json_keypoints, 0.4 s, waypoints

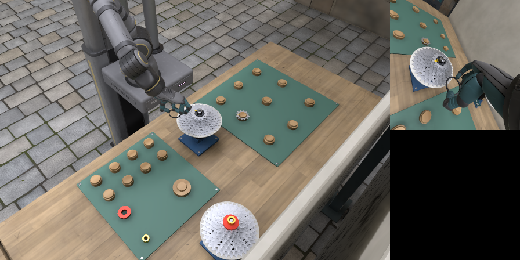R 403 -123 182, 0 0 -100, 82 57 0, 22, tips 13 15 90, 14 63 91, 6 37 56. Base. Camera 915 -550 892, -45 46 -77, 70 71 1
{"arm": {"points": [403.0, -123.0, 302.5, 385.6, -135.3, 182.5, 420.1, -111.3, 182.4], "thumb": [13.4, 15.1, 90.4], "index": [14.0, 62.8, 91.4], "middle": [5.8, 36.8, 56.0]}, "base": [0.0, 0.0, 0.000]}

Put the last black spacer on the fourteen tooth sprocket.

{"arm": {"points": [426.3, -41.5, 292.7, 415.1, -49.2, 172.7, 437.4, -33.7, 172.7], "thumb": [13.2, 17.1, 89.5], "index": [14.5, 58.7, 90.3], "middle": [5.9, 36.8, 55.9]}, "base": [0.2, 0.2, 0.000]}
